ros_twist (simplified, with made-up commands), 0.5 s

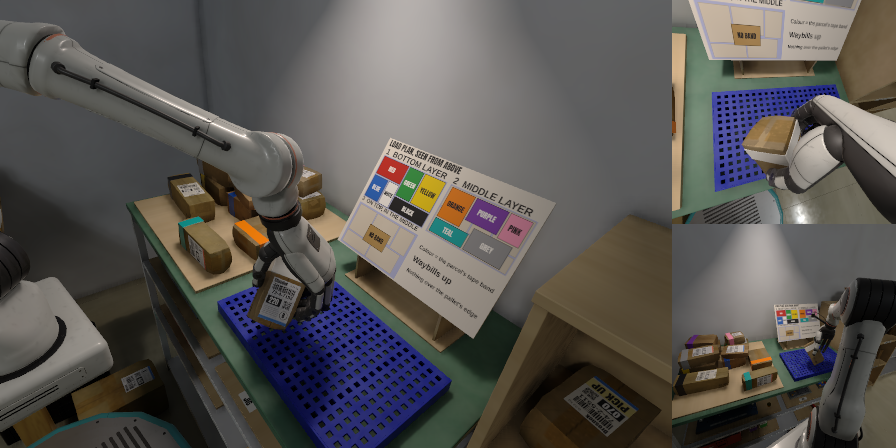R 440 -326 149, -15 43 -89, 63 -66 -42, 68, tips 22 21 177, 30 110 178, 6 110 178, -18 109 172, -39 106 155. Base. Camera 67 -735 625, 68 53 -51, 65 -76 8

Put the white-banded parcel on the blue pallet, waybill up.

twist: {linear: {x: 0.003, y: -0.001, z: -0.014}, angular: {x: -0.29, y: 0.42, z: -0.49}}
gripper: {position: 0.052}
thumb: {thumb_x: 0.000, thumb_y: 0.000, thumb_z: 0.000}
index: {index_x: 0.000, index_y: 0.000, index_z: 0.000}
middle: {middle_x: 0.000, middle_y: 0.000, middle_z: 0.000}
ring: {ring_x: 0.000, ring_y: 0.000, ring_z: 0.000}
little: {little_x: 0.000, little_y: 0.000, little_z: 0.000}
cmd_vel: {linear: {x: 0.000, y: 0.000}, angular: {z: 0.000}}
